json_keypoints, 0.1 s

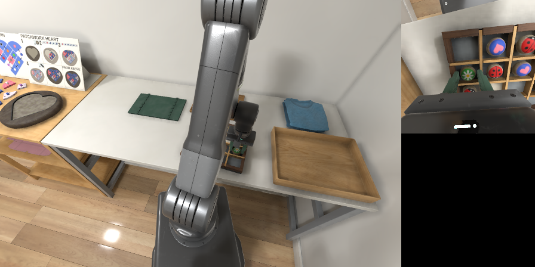R 336 -216 861, 0 0 -100, 41 91 0, 43. Base. Camera -93 -8 1512, 63 -6 -77, -10 -100 0
{"arm": {"points": [336.3, -215.6, 981.4, 323.1, -244.3, 861.4, 348.9, -187.0, 861.3]}, "base": [0.0, 0.0, 0.000]}

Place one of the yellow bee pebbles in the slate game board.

{"arm": {"points": [340.7, -215.7, 995.7, 325.3, -249.5, 875.8, 355.6, -182.1, 875.6]}, "base": [-0.1, -0.1, 0.000]}
